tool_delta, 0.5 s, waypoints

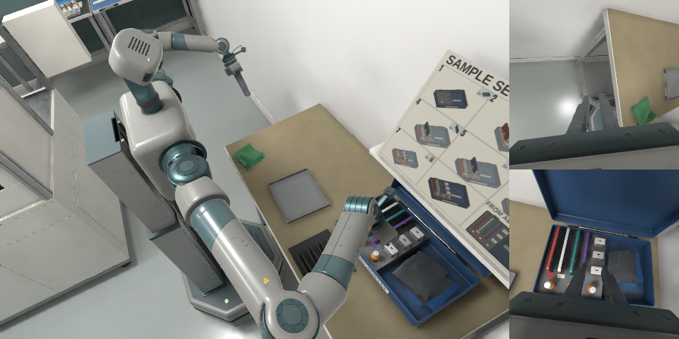R 257 927 442, 44 88 16, 45 -6 -89, 36. L -214 961 1296, 30 90 -33, 37 -43 -83, 23. Base. Camera 1078, -14 77 63, 98 18 0

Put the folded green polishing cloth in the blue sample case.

R493379489505498502506 L500500500500500500500 B500500500
